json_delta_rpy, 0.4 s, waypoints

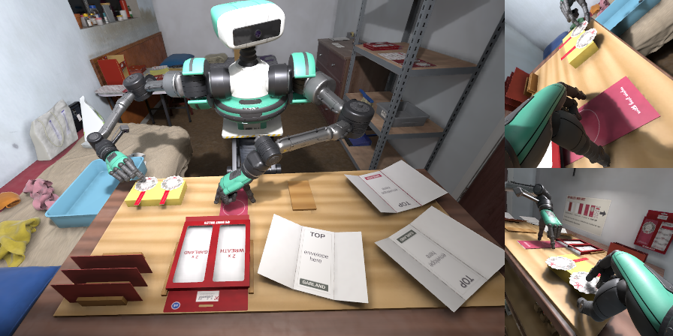R 387 -387 46, 17 62 -76, 76 41 50, 19, tips 15 23 124, 15 71 126, 6 43 74, -10 41 66, -21 39 60. L 491 -60 21, 0 -2 -100, 0 100 -2, 72, tips 15 12 123, 15 -106 124, 6 -44 75, -10 -40 66, -21 -39 60. Base. Camera 1009 19 542, -80 -2 -60, 1 100 -5

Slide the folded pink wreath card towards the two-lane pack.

{"right": {"position": {"x": 0.0, "y": 0.1, "z": 0.0}, "thumb": {"thumb_x": -0.1, "thumb_y": 0.1, "thumb_z": 0.0}, "index": {"index_x": 0.2, "index_y": 0.6, "index_z": 0.2}, "middle": {"middle_x": -0.3, "middle_y": 0.3, "middle_z": -0.4}, "little": {"little_x": 0.3, "little_y": 0.0, "little_z": 0.1}}, "left": {"position": {"x": -0.1, "y": 0.2, "z": -0.4}, "grip": 0.58, "thumb": {"thumb_x": -0.1, "thumb_y": -10.5, "thumb_z": 1.1}, "index": {"index_x": 0.0, "index_y": 10.7, "index_z": 1.7}, "middle": {"middle_x": 0.0, "middle_y": 0.2, "middle_z": -0.8}, "ring": {"ring_x": 0.0, "ring_y": 0.1, "ring_z": -0.1}, "little": {"little_x": 0.5, "little_y": 0.0, "little_z": -0.6}}, "base": {"forward": 0.0, "left": -0.1, "turn_left": 0.0}}
